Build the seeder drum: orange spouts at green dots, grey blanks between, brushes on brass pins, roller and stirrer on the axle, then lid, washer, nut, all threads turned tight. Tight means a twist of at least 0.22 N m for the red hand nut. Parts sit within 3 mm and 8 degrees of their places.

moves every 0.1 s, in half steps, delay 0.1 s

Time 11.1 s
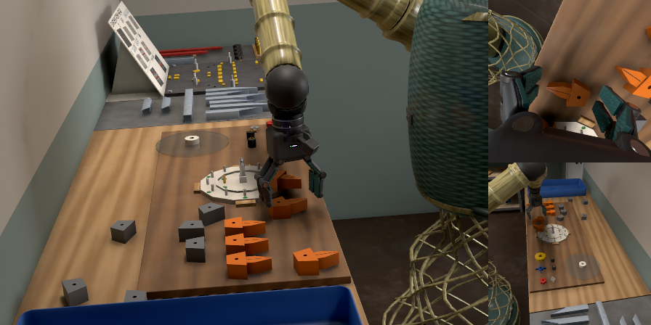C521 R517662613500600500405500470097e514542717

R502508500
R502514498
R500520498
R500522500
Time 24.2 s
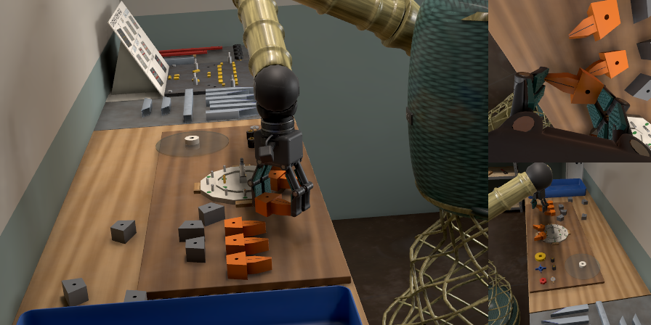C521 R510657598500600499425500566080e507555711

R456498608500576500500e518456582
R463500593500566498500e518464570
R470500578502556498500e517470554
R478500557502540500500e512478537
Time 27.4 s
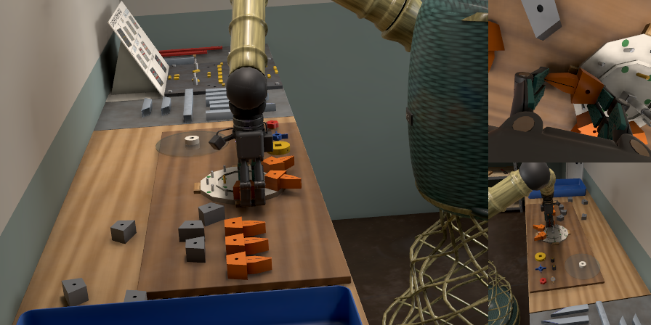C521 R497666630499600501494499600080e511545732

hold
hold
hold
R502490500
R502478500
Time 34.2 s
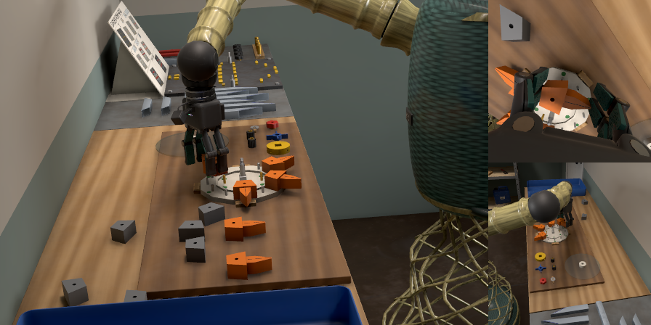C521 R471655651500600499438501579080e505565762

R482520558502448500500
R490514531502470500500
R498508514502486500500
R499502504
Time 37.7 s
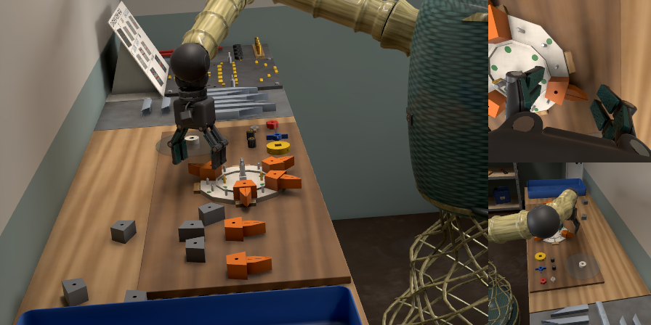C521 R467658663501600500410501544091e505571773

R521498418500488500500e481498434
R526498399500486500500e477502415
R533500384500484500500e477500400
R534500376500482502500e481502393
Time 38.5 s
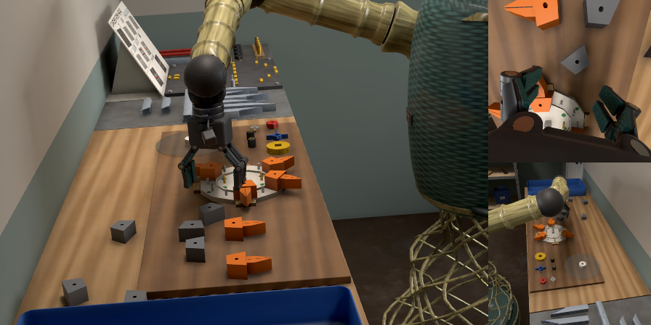C521 R480657617501600501403501523097e498572729

R532500376498482502500e504514387
R532500376498482502500e510516386
R534500376500482502500e517518385
R534504380500482502500e520524388
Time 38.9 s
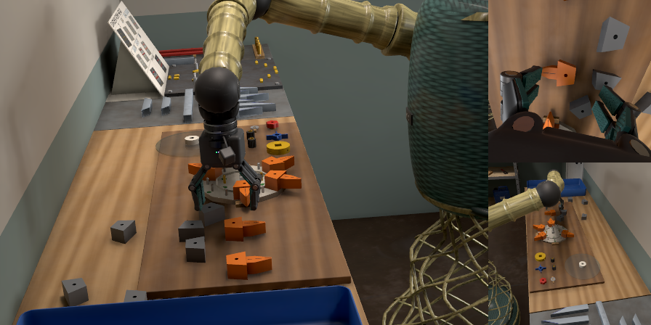C521 R486656593501600500401501511097e499575710

R531510386498484502500e523524392
R526516399498486502500e525526405
R521520418498488502500e522526423
R514520444498492502500e516522446
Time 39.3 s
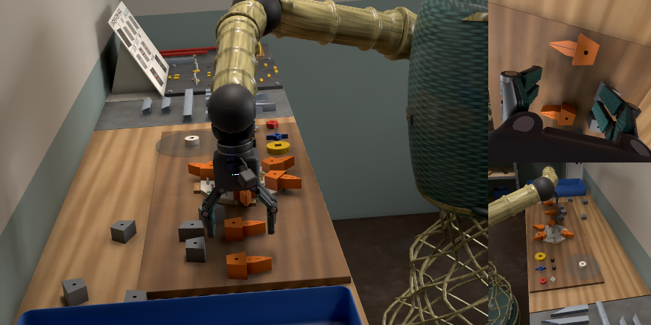C521 R493659566501600501400501498097e506582682

R508514469498496502500e509514471
R502508486
hold
R500500500
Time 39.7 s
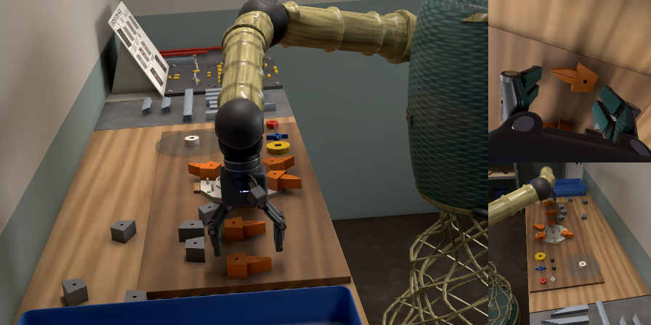C521 R495662560500600500400500495097e507584678

hold
hold
R500504500
R500508498
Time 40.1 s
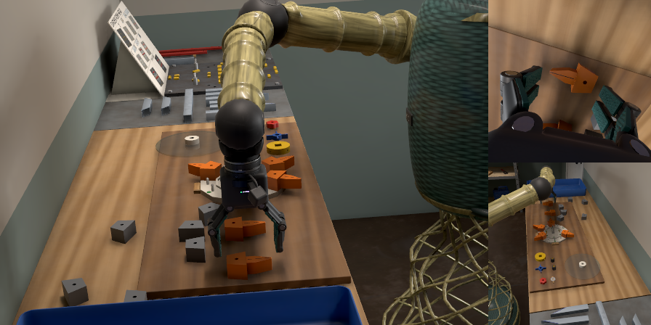C521 R495662560500600500400500495097e507584678

R500514498500498500500
R500520498
R502522498
R500520498
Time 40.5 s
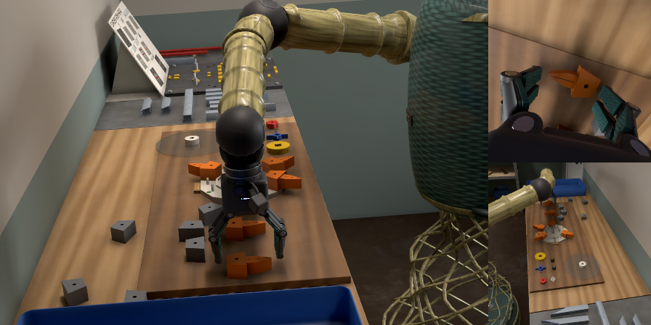C521 R495666559500600500400500494097e507585677

R500516500
R500510500
hold
hold
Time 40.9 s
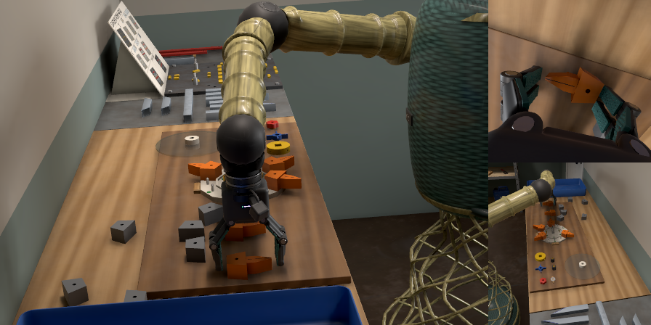C521 R495669559500600500400500494097e507586677

R500500500500500500460
R500500500500500500460
R502500500500500500460
R502500500500500500460
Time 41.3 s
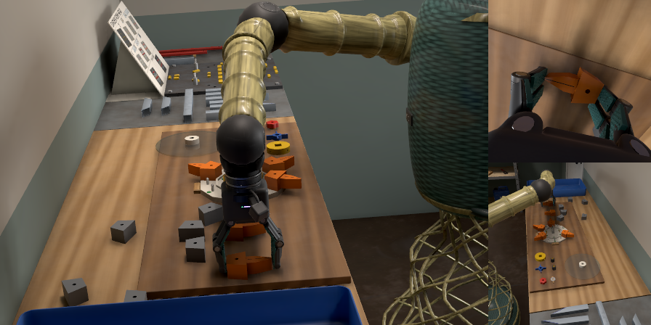C521 R495669559500600500400500494080e507587677

R500500500500500500490
R500500500500500500490
R500500500500500500490
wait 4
R500490500e497502504
R500476502500502500500e499492506
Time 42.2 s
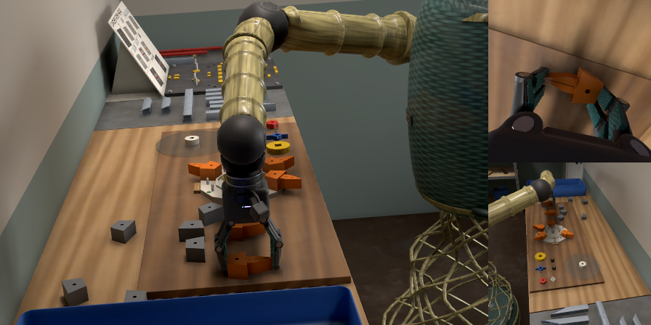C521 R495668559500600500400500494080e507587677

R496458511500510500500e500476514
R494446523500520500500e497466526
R489452541500538500500e493462539
R484468558500556498500e490460555
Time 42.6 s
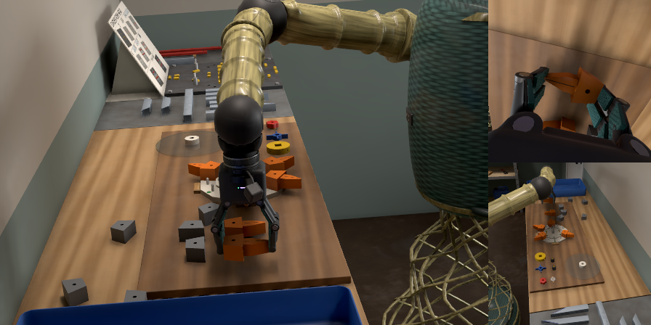C521 R494659563500600500400500505080e506582680

R478484579500574498500e487456571
R473494593500588498500e486456579
R470498602500596500500e488452587
R469498606500600500500e494450588
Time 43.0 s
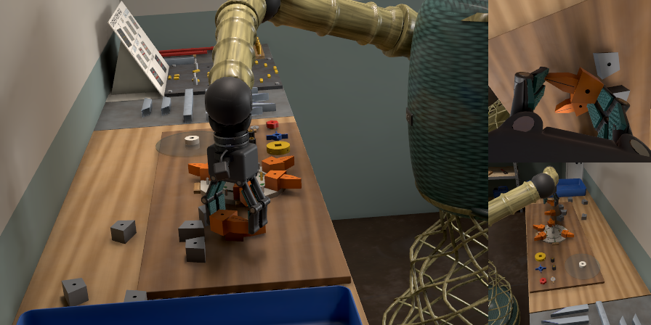C521 R489657580500600500420500560080e504573694

R471498605500600498500e501450584
R471498607500602498500e506450580
R469500606500602498500e511448577
R469500606500600498500e515448574
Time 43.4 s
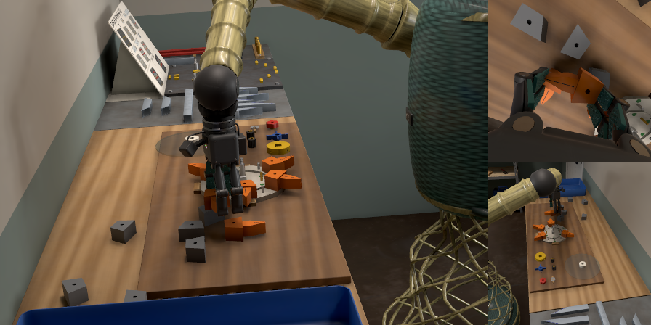C521 R483657603500600500483500599080e504562713

R469498606502600498500e520448571
R470498602502596498500e523452563
R473498593500588500500e525456555
R478498577500576500500e522464545
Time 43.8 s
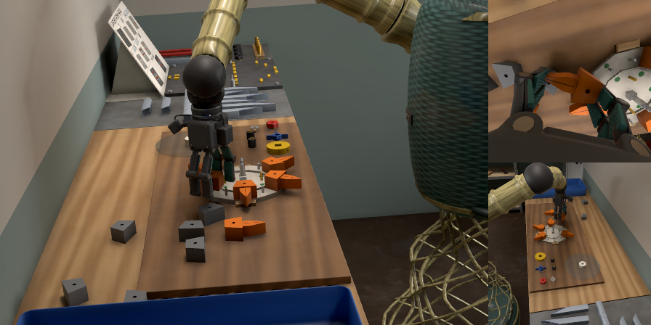C521 R475657628500600500560500580080e509548732

R483500560502558500500e517472529
R488506543502542498500
R494514523502524500500
R497516508500508500500
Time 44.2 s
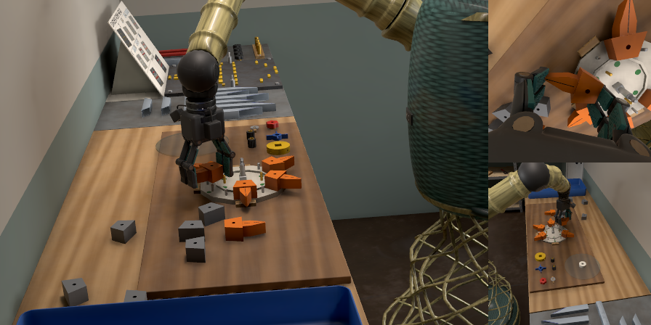C521 R473658638501600500582499557080e512544737

R500510502500502500500
R500502500
hold
hold
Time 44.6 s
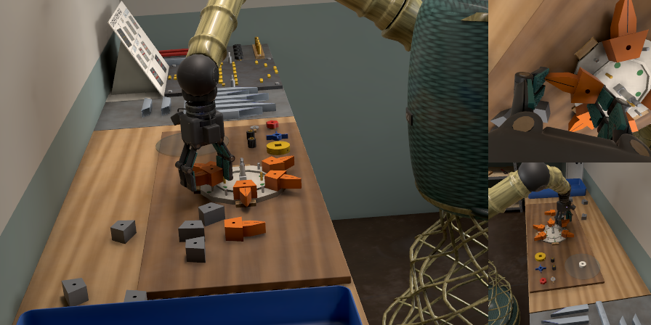C521 R472660638500600500584500555080e512544736

hold
R498502502
R497504504
R498506502
R500510500
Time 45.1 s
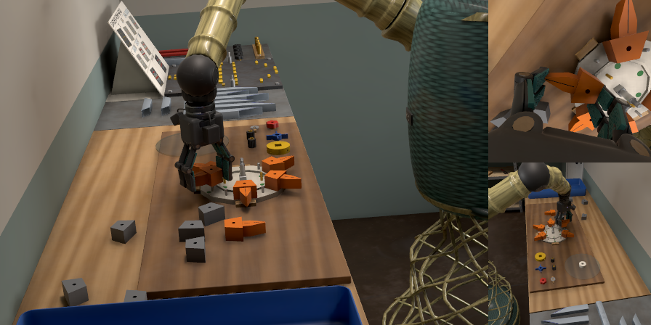C521 R472660639500600500584500555080e511545736

R500510500
R500510500
R500510500
R500510500e494510499
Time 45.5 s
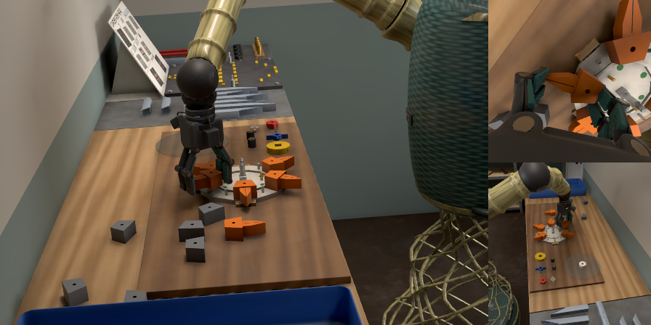C521 R472662639500600500584500555080e511545736

R500510500e494510501
R500510500
R500510500
R502508498
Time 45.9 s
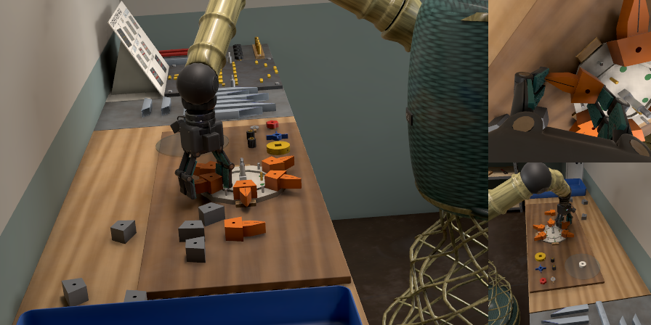C521 R472665639500600500584500555080e510547735

R502504500
R500502500
R500502500500500500500
hold
